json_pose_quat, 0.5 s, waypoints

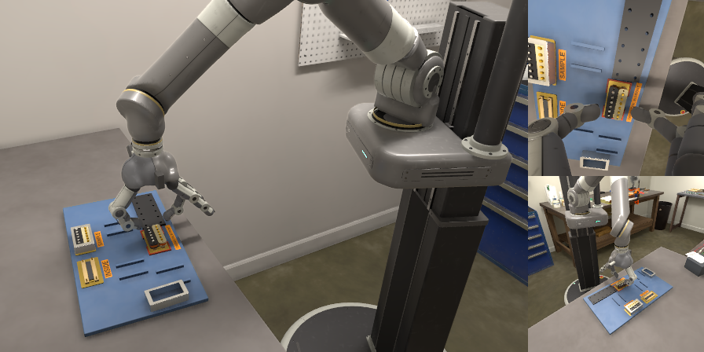R 624 90 939, 2 1 -100, -90 -43 -2, 47, tips 0 -36 159, 30 123 158, 0 34 160, -30 122 159. Base. Camera 514 966 1566, -13 -85 -51, -99 12 4
{"arm": {"position": [0.624, 0.090, 0.939], "rotation": [0.009, -0.845, 0.535, -0.006], "gripper": 0.047, "thumb": [0.000, -0.036, 0.159], "index": [0.030, 0.123, 0.158], "middle": [0.000, 0.034, 0.160], "ring": [-0.030, 0.122, 0.159]}, "base": [0.000, 0.000, 0.000]}

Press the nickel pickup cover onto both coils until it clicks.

{"arm": {"position": [0.609, 0.174, 0.940], "rotation": [-0.002, -0.973, 0.232, 0.000], "gripper": 0.044, "thumb": [0.000, -0.036, 0.157], "index": [0.030, 0.124, 0.158], "middle": [0.000, 0.032, 0.160], "ring": [-0.030, 0.124, 0.157]}}
